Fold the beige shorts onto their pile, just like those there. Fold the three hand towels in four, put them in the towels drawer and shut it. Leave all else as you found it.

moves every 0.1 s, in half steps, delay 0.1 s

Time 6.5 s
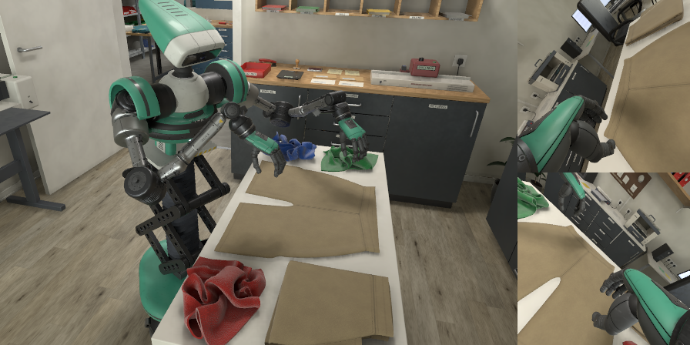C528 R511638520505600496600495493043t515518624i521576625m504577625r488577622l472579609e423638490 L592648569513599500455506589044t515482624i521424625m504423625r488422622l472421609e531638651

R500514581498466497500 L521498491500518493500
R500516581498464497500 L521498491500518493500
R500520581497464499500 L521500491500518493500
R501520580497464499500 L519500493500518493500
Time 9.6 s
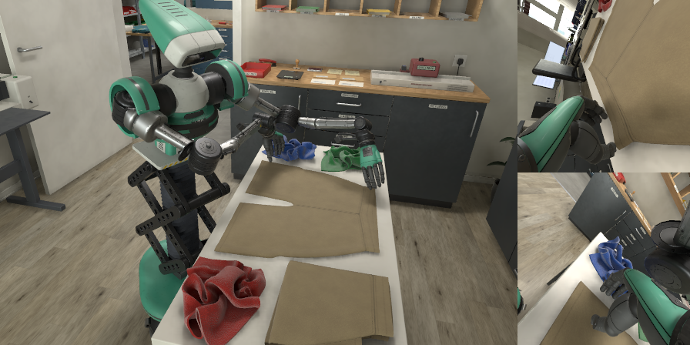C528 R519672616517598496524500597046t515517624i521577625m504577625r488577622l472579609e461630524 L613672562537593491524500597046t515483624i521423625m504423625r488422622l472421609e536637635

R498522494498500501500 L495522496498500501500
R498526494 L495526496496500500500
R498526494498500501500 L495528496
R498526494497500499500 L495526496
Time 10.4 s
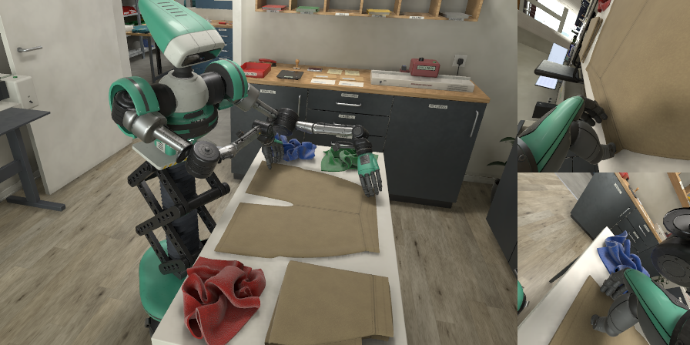C528 R519680614517598494524501597046t515517624i520577625m504577625r488577622l472579609e459633524 L611679561536592486524505597046t513484624i520424625m504423625r488422622l472421609e534641635

hold
Lt503498500i501498501
Rt500503500i501498501m500497500r500497500l500497500 Lt503497500i501501501m500503500r500503500l500503500
R500512496t500505500i501496501m500495500r500495500l500495500 Lt502495500i501504500m500505500r500505500l500505500
R500512493m500495500r500495500l500495500 L499512498i501505500m500505500r500505500l500505500
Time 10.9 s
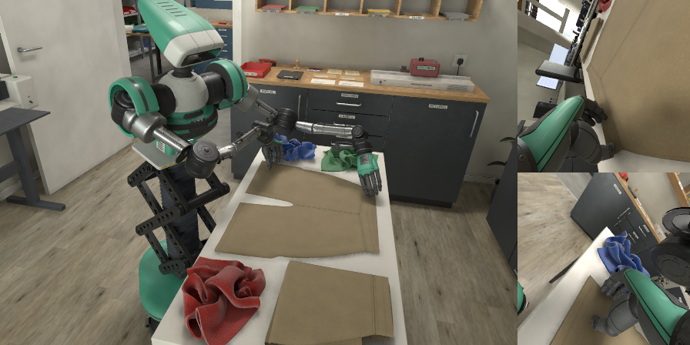C528 R519680614517598495525501597044t515517624i520576625m504576625r488576622l472578609e459633524 L611679561536592486524505597043t514483624i520425625m504425625r488424622l472422609e534641635

R500512493t500505500i501495500m500495500r500495500l500495500 Lt501495500i501505500m500505500r500505500l500505500
R500512493t500504500i501494500m500495500r500495500l500495500 L499512498i501505500m500505500r500505500l500505500
R500512493t500504500m500495500r500495500l500495500 Lt501496500i501505500m500505500r500505500l500505500
R499512491t500504500m500495500r500495500l500495500 L500512500t501496500i501505500m500505500r500505500l500505500
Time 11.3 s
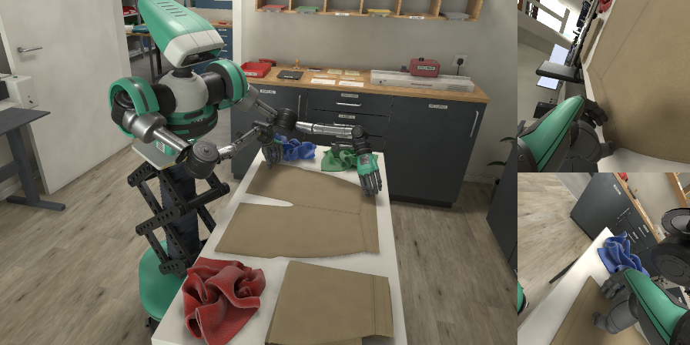C528 R519679614517598495524501597036t515522624i520577626m504569625r488569622l472571609e459633523 L611679560536592486524505597035t514479624i520429625m504431625r488431622l472429609e534641634

Rt500504500i501493499m500495500r500495500l500495500 L500512500t501495500i501505500m500505500r500505500l500505500
R501512490t500505500i501492499m500495500r500495500l500495500 L500512500t501495500i501506500m500505500r500505500l500505500
Rt500505500m500495500r500495500l500495500 L500512500t501495500i501504500m500505500r500505500l500505500
R500510493t500505500i501494500m500495500r500495500l500495500 L500512500t501495500i501501500m500505500r500505500l500505500
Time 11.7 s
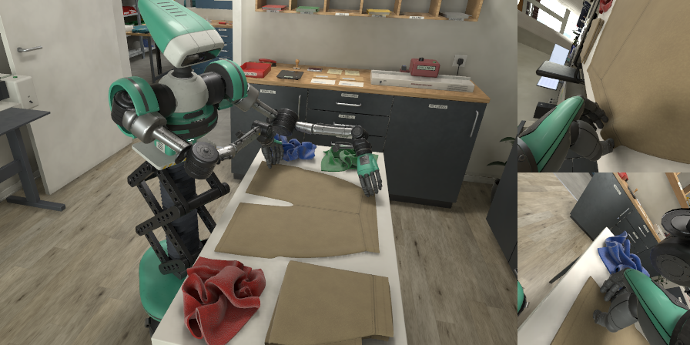C528 R518679613517598495524501597027t515527625i520574626m504563625r488563622l472564609e459633523 L611679559536592486524506597026t514475624i520432626m504437625r488437622l472436609e534641634

R500510493t500505500m500495500r500495500l500495500 L500512500t501495500m500505500r500505500l500505500
R500510493t500505500i501494500m500495500r500494500l500495500 L499510498t501495500m500506500r500505500l500505500
R499510491t500506500i501493500m500494500r500494500l500495500 Lt500495500m500506500r500505500l500505500
R499510491t500506500m500494500r500494500l500495500 L499510498t500494500m500506499r500505500l501505500
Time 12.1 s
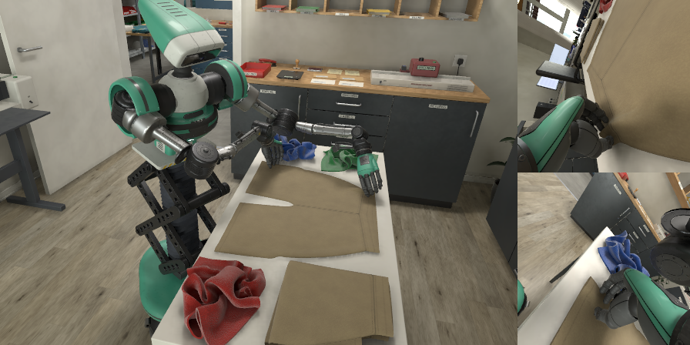C528 R518679613517598495524501597018t515532625i521573626m504556626r488556622l472558609e459633522 L611679559536592486524505597018t515470625i521433626m504443626r488443622l472442609e534641634

R499510491t501506499i500492499m500494499r500494500l501494500 L499510498t500494500m500507499r500506500l501506500
Rt501506499i500491499m500494499r500494500l501494500 L499508498t500493500m500507499r500506500l500506500
R500508493t500506500m500495500l500495500 L499508498t500493499m500507499r500506500l500505500
R500508493i500493499 L501508497t500491499m500503498
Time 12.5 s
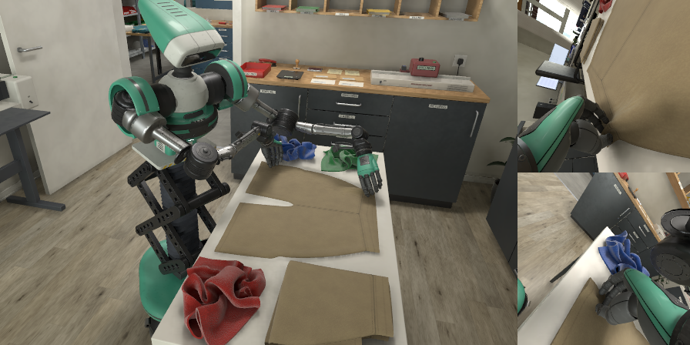C528 R518679612517598495524501597004t515539624i521567626m504549625r487548622l472551609e458633522 L610679559536592486524505597011t515467625i521434625m504447627r487451622l472449609e534641634

Rt500505500i500493500 Lt501494499i500501500m500504498r500497499l500498500
Rt500506499 Lt502483494i500506498m501507496l500496500
R501508494t500507499i500492499 Lt503472488i500513496m501511495
Ri500490499 L500508500t504466483i500516495m502513494
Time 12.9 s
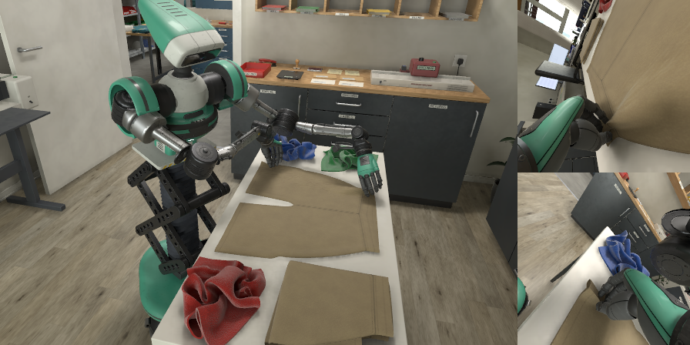C528 R518679612517598494524501597000t515541625i521565627m504548626r488547622l472549609e458633522 L610679558536593486524505597004t516461624i521437624m503448627r488449621l472448609e534641633

Ri500490499
Rt501508497i500493498m500496498 Lt503470485
Rt503523491i499485494m501493496
Rt505534484i499480491m501490494
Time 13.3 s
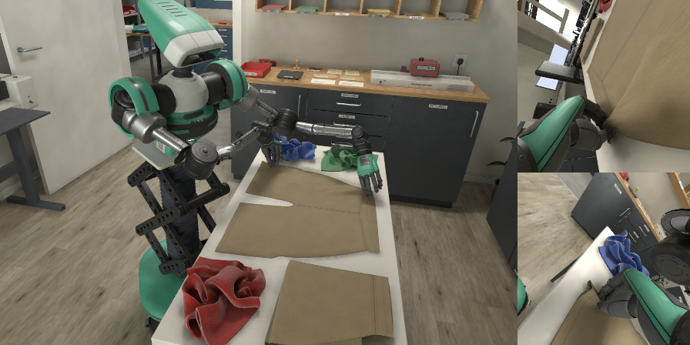C528 R518679612517598494524502597000t514543625i521560627m504548626r488547622l472549609e458633522 L610679558536592486524505597001t519459624i522439624m509446628r487449621l472447609e534641633

Rt505536483i499480492m501489494
Rt505534483
hold
R498498497t504533483 L500504500
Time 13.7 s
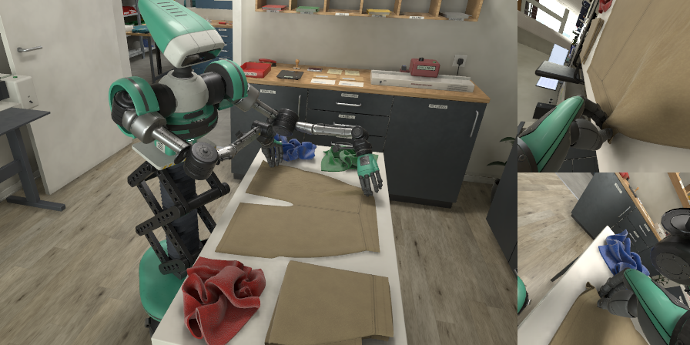C528 R518679611517598494525502597000t516547625i522560626m507547626r488547622l472549609e459633522 L610679558536592486524505597001t519459624i522439624m509446628r487449621l472447609e534641633

R497486495500500500500 L498496497502500499500
R497470492502500499500 L497484492
R496456491504500500500t502527487i497482493m498493495 L496474491m496515492
R497450488504500500500t501519492i498486495m497495497 L495466489501500497500
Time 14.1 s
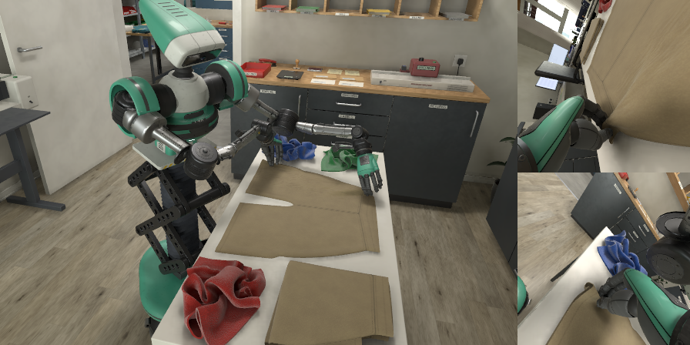C528 R518675610517598495524501597000t516547625i523560627m507547626r488547622l472549609e458631519 L610677557536592487524504597001t519459624i522440624m509446628r487449621l472447609e534640633

R497450488504500500500t500516494i498487496m497496498e500478481 L497466488
R495452489e505466478 L498468489499500498500r500501500
R497452488503500501500e505458475 L498468489499500498500l500501500
R496460491504500500500m501496498e505462478 L496474491501500497500i498514495
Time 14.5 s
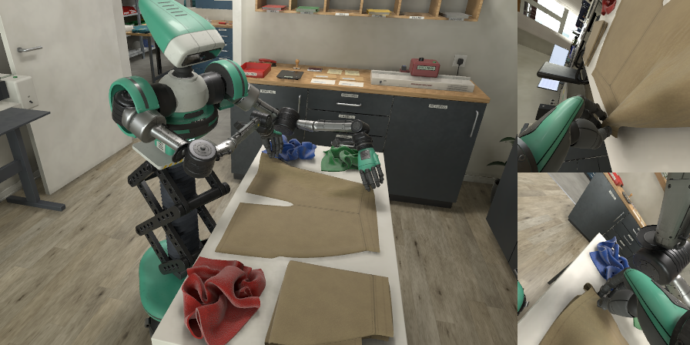C528 R517664607517598497525498597000t515547625i522561627m503546625r488547622l472549609e459625515 L609670554538592487525504597000t519455623i522438625m503452625r487449621l472447609e535639633

R497468492e504470483 L497478492
R498484497e502484492 L498490497
hold
Li500515495
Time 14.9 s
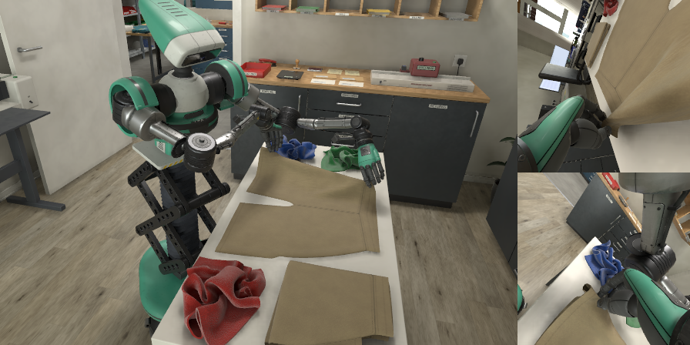C528 R517659606518598499525496597000t515547625i522561627m504546625r488547622l472549609e459621512 L609666553539591487525503597000t519455623i520438625m503452625r487449621l472448609e536638633

L500500500
hold
hold
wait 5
R498494497e500492493 L499496498
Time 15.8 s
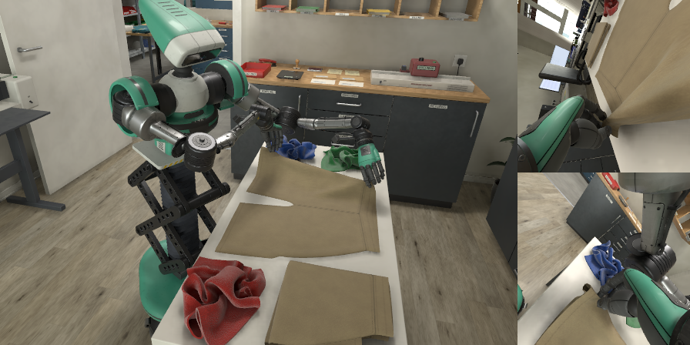C528 R517659606518598499525497597000t515547625i522561627m504546625r488547622l472549609e459621513 L609666553539591487525503597000t519454623i521438625m503453625r487449621l472448609e536638633

R496488491502500499500e499484487 L498494494
R495478482e494484480 L498490489
R494466475504500500500e489486476 L495484484502500499500
R490456466504500500500 L493480481501500497500
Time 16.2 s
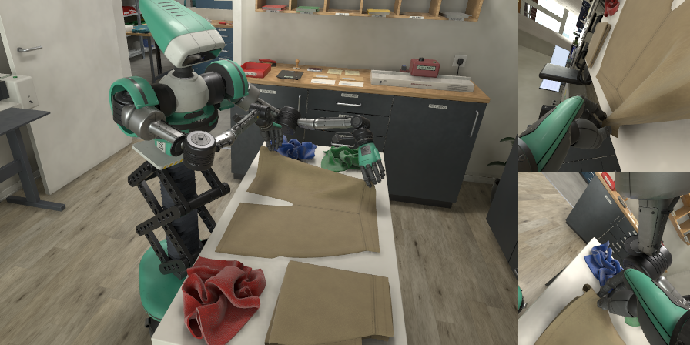C528 R516656603518598500525495597000t515547625i522561627m504546625r488547622l472549609e458618508 L609665552539591487525503597000t519454623i521438625m503453625r487449621l472448609e536638631

R489448457504500500500 L493474474501500497500
R486446449506500498500 L492474469501500497500
R485446443506500498500 L491474468502500496500
R484450441506500498500t502517493 L491474468
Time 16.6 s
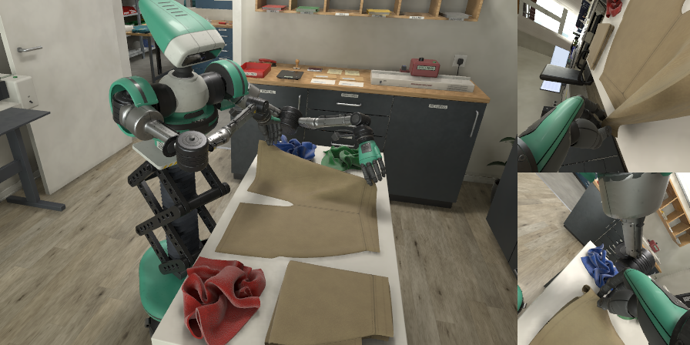C528 R514645594519598504525491596000t515547625i522561627m504546625r488547622l472549609e452615500 L607660546541591488525502597000t519454623i521438625m503453625r487449621l472448609e537636628

R484454441506500498500t502521491i498485494m501495497 L491476468501500497500
R483462440507500500500t503524489i498483493m501494496 L490480466502500496500
R483468437507500500500t503527488i498481493m501493496 L490482466
R484472434507500500500t503523490i499482494m500494497 L490484466503500498500
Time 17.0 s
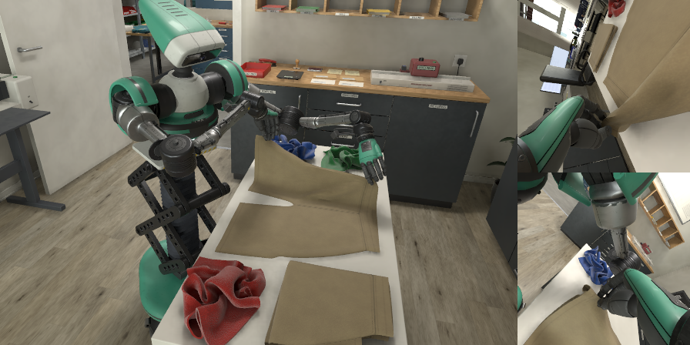C528 R510636581521597510525485596000t515548624i521561627m505546625r488547622l472549609e443616491 L605655539543590489525500597000t519454623i521438625m503453625r487449621l472448609e538634623

R483474433506500498500t502521491i499483494 L490484466503500498500
R481476429506500498500t502518493i499485495m499495498 L490484466502500496500
R480476428507498500500t501515494i498487495m500497498 L489486464502500496500
R481480426509498499500t502518493i498485495m501497498e447504472 L491488463504500495500
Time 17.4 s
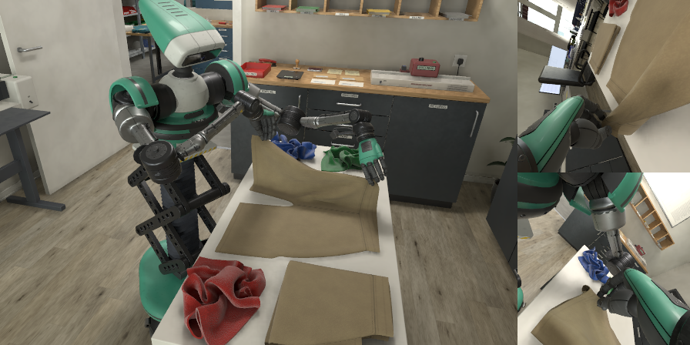C528 R507630566522596515524480595000t515548624i522561627m504545625r488547622l472549609e432618484 L603652531544589491525497597000t519454623i521438625m503453625r487449621l472448609e539632617

R481484426509500499500t502522490i498483494m501496497 L491490463
R482488428506500498500t502520492i499484495 L489492464503500498500
R482492428506500498500t501515494i499486495m500497498 L489494464505500497500
R482498431509500499500 L490496466504500495500
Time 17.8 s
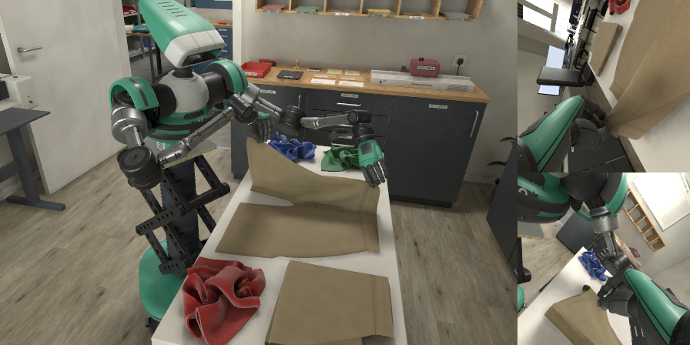C528 R503627551524595521523474594000t515548624i522561627m504545624r488547622l472549609e420619479 L601651523546588494525494597000t519454623i521438625m503453625r487449621l472448609e538630610

R482502431509500499500t501515494 L490500466504500495500
R483510433509500499500 L490502466504500495500
R483514433511500498500 L491504463504500495500
R483520433511500498500e453510497 L491508463502500496500
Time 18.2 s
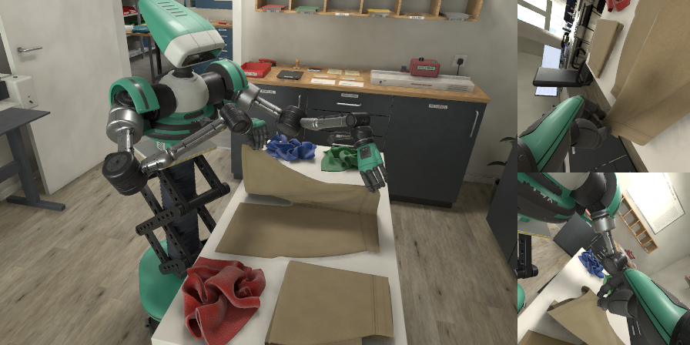C528 R499628536525593528523467591000t515548624i522561627m503545624r488547622l472549609e409623478 L600651516549587497524490596000t519454623i521438625m503453625r487449621l472448609e537628604

R484524434509500499500 L489510464502500496500
R484528439509500499500 L490510466504502495500
R485528443508500497500 L491512470504502495500
R489526453506500498500 L494510475502500496500
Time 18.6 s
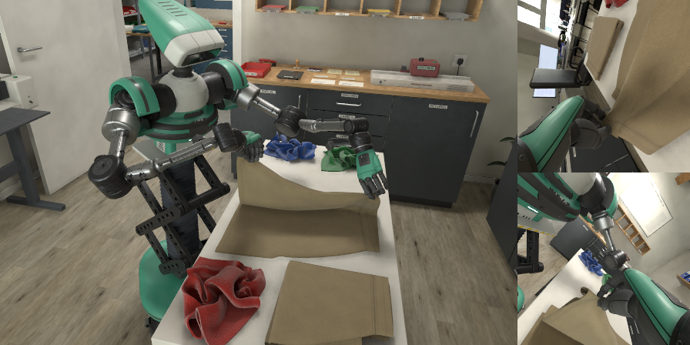C528 R496633522527590534523459589000t515548624i522561627m503545624r488547622l472549609e401625478 L598653509552586499525486596000t519454623i521438625m504453625r487449621l472448609e535626598

R492522465504500500500 L494508480
R493516478503500501500 L497506488502500499500
R496508486 L497504492
R498502494
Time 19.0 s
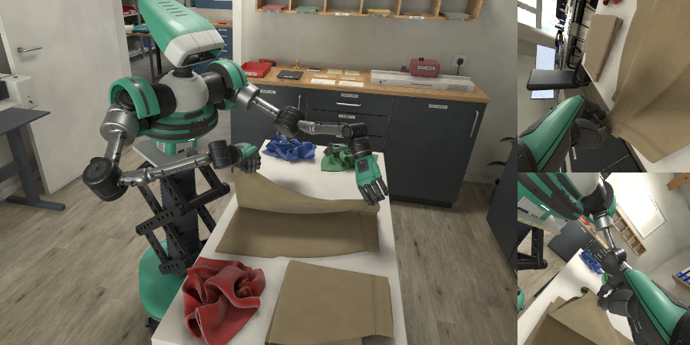C528 R494638515527589537522456587000t515548624i522561627m503545624r488547622l472549609e399627479 L597655505553585500525485596000t519454623i522438625m504453624r487449621l472448609e534625594

R499500498
hold
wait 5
R499500503 B500499501
R500500504502500499500 B501498502
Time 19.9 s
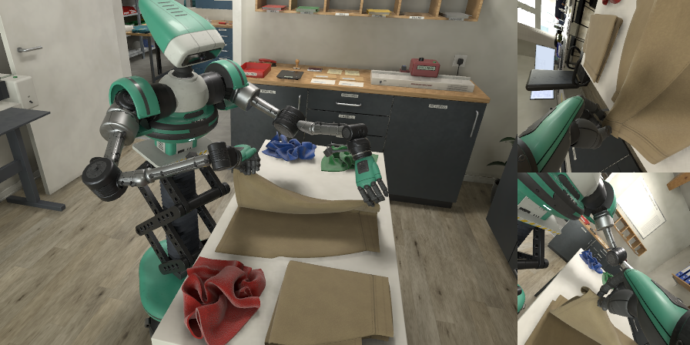C528 R494638515527589537523457587000t515548624i522561627m503545624r488547622l472549609e399627479 L597655504553585500525485596000t519454623i522438625m504453624r487449621l472448609e534625594

B501497502
R499498503 L500500500500502500500 B501496503
R499498506500502500500 B501495503
R498498508 B502494504
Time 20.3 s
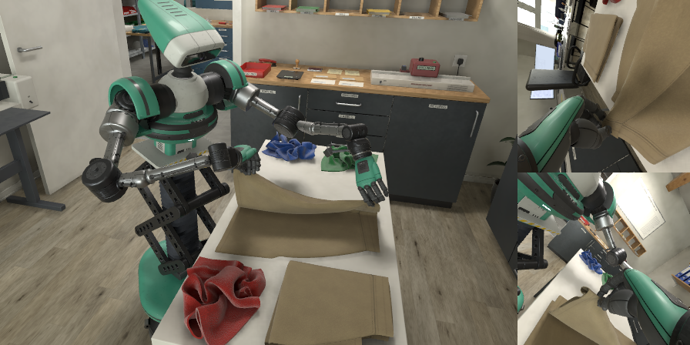C528 R494638515527588538522456587000t515548624i522561627m503545624r488547622l472549609e399627477 L597655505553585500525485596000t519454623i522438625m504453624r487449621l472448609e533625594

R500500507500502500500 L498498501500502500500 B502494504
R501500509500502500500 B502493505
R501500509500502500500 L501500502500502500500 B502492506
R499498510500502500500 L501498502500502500500 B502491507
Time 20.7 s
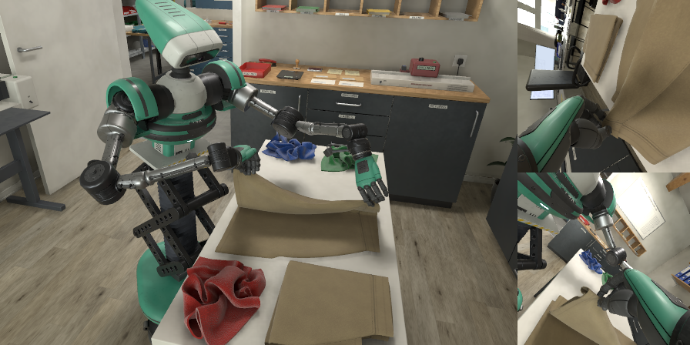C528 R494638515527588538522456587000t515548624i522561627m503545624r488547622l472549609e399627474 L597655504553585500524485596000t519454623i522438625m504453624r487449621l472448609e532625593

R500498512500504500500 L500498500500504500500 B503491507
R500498512 L498498501 B503490507
R501500513500504500500 L501500502500502500500 B503490508
R501500513 L501500502502504499500 B503489508
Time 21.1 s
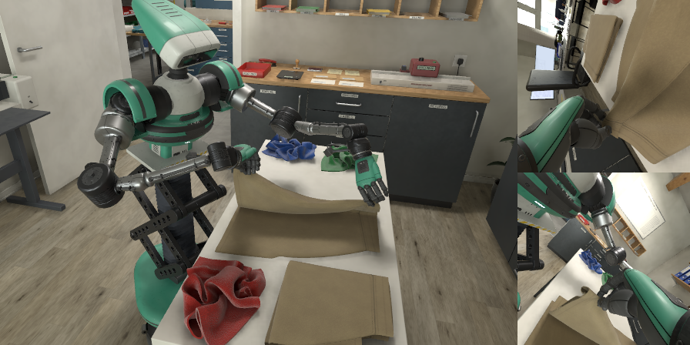C528 R494638515527589538522456587000t515548624i522561627m503545624r488547622l472549609e399628470 L597655505553585500524485596000t519454623i522438625m504453624r487449621l472448609e530625592

R500498514500504500500 L499498503 B504488509
R501498516 L499498503500504500500 B504487509
R500500514500504500500 L500500500500504500500 B504487510
R503500515500504500500 L500500500500504500500 B504486510
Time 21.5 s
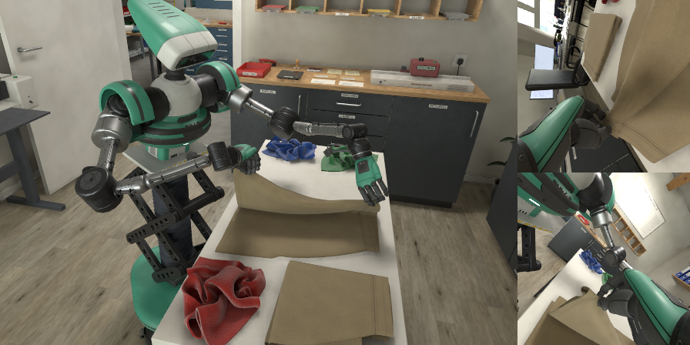C528 R494638515527589538522456587000t515548624i522561627m503545624r488547622l472549609e400628464 L597655505553585500525484596000t519454623i522438625m504453624r487449621l472448609e528625590

R502500518500504500500e496496498 L499498503500504500500 B504486510
R500498519502504499500 L499498503500504500500 B504486510
R499498517500504500500 L499498503500504500500 B504485511
R502498518500504500500 L502500503500504500500 B504484512
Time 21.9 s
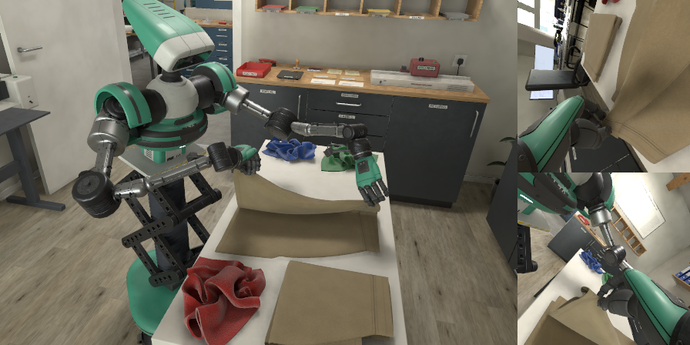C528 R494638515527588538522456587000t515548624i522561627m503545624r488547622l472549609e400628457 L597655505553585500525484596000t519454623i522438625m504453624r487449621l472448609e526625588

R502500518500506500500 L501500502500504500500 B505484512
R500500519 L498498501500504500500 B505484511
R502500518500504500500 L501498502500506500500 B505484511
R503498519502506499500 L501500502500506500500 B505484512
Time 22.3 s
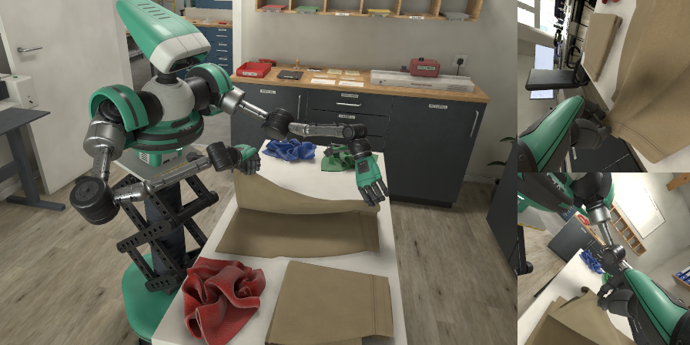C528 R494638515527589538522456587000t515548624i522561627m503545624r488547622l472549609e402628450 L597655504553585500524484596000t519454623i522438625m504453624r487449621l472448609e523625585

R501498521500506500500 L499498503500504500500 B505484513
R501498521500504500500 L499498503500504500500 B505483513
R501498521499504498500 L499498503500506500500 B505483512
R501500521500506500500 L501498502500506500500 B505483512
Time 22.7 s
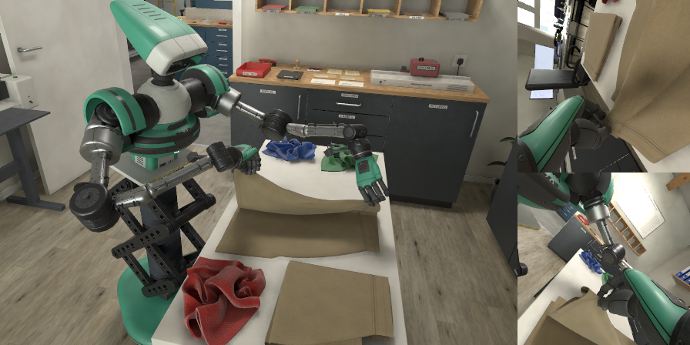C528 R494638516527589538522456587000t515548624i522561627m503545624r488547622l472549609e405628443 L597655505553585500525484596000t519454623i522438625m504453624r487449621l472448609e520624582

R500500519500506500500 L501500502500504500500 B505483512
R501498521502504499500 L499500503500504500500 B505483512
R503498519500504500500 L499498503500504500500 B505483512
R503498519500506500500 L502498503500506500500 B504484512
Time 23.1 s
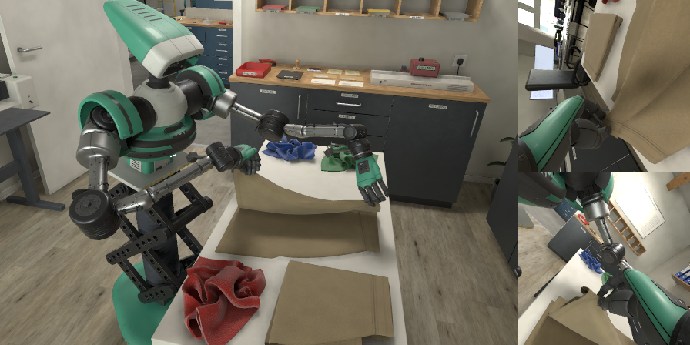C528 R494638515527588538522456587000t515548624i522561627m503545624r488547622l472549609e409629436 L597655504553585500525484596000t519454623i522438625m504453624r487449621l472448609e517624579

R500498519 B504484512
R500500519500504500500 L499498503500504500500 B505484512
R501500521500506500500 L499498503500504500500 B505484512
R502500518e506494498 L501500502500506500500 B505484512
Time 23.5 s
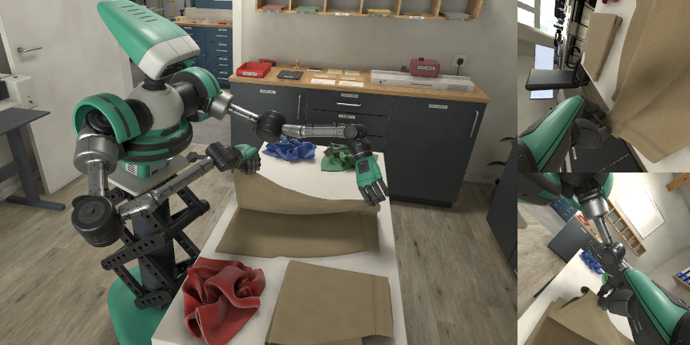C528 R494638515527589537522456587000t515548624i522561627m503545624r488547622l472549609e413629429 L597655505553585500524484596000t519454623i522438625m504453624r487449621l472448609e515624576

R502498518502504499500 B504484511
R502498518500504500500 L499498503500504500500 B504485511
R499498517500504500500 L499500503500504500500 B504486510
R499498517499504498500 L499498503500504500500 B504486510
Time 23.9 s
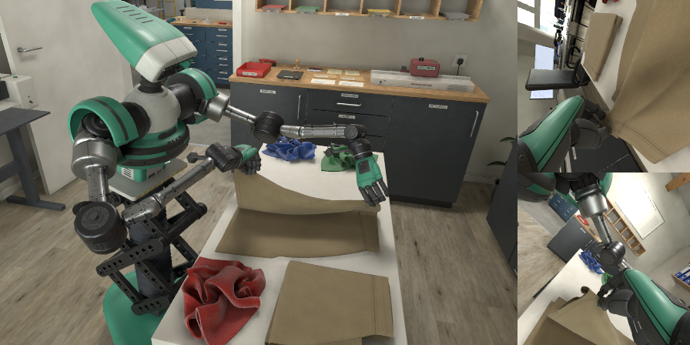C528 R494638516527589538522456587000t515548624i522561627m503545624r488547622l472549609e417628423 L597655505553585500525484596000t519454623i522438625m504453624r487449621l472448609e512623572

R503500515499504498500 L501500502500504500500 B504487510
R503500515500504500500 L501498502500504500500 B504487510
R501498516500504500500 L501498502500504500500 B504488509
R500498514500504500500 B504488509
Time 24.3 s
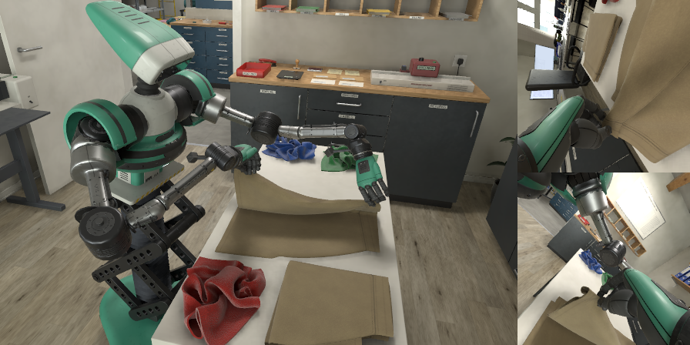C528 R494638516527589537522456587000t515548624i522561627m503545624r488547622l472549609e421628419 L597655505553585500525484596000t519454623i522438625m504453624r487449621l472448609e511623570

R500498512500504500500 L498498501500504500500 B503489508
R501500513 L499500503 B503489508
R500498512502502499500 L499498503500502500500 B503490507
R500498512502504499500 L501498502500502500500 B503491507
